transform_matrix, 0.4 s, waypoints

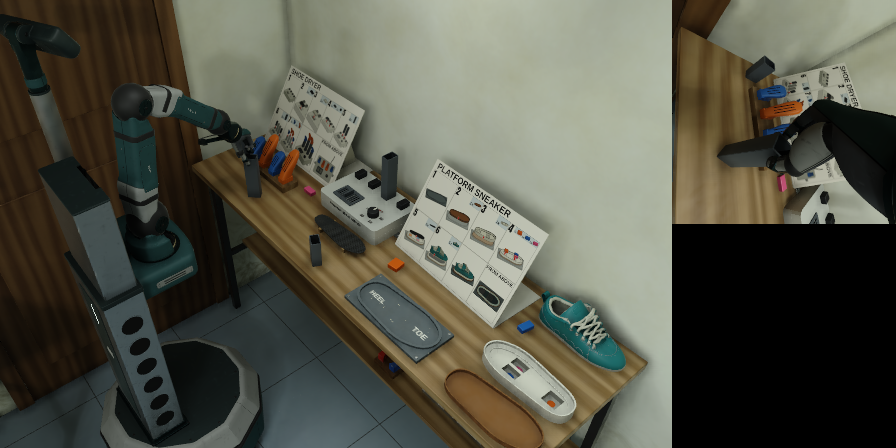R 487 158 154, 17 -21 -96, 77 64 0, 15, tips 15 25 125, 15 68 126, 6 44 75. Base. Camera -359 -1395 1370, 46 60 -66, 78 -63 -2
matrix: -0.620 0.766 0.171 0.487 0.737 0.643 -0.207 0.158 -0.268 -0.002 -0.963 0.154; gripper: 0.015; thumb: 0.015 0.025 0.125; index: 0.015 0.068 0.126; middle: 0.006 0.044 0.075
base: 0.000 0.000 0.000

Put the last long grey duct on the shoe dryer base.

matrix: -0.700 0.630 0.337 0.487 0.570 0.777 -0.268 0.158 -0.430 0.004 -0.903 0.152; gripper: 0.011; thumb: 0.015 0.027 0.125; index: 0.015 0.065 0.125; middle: 0.007 0.044 0.071
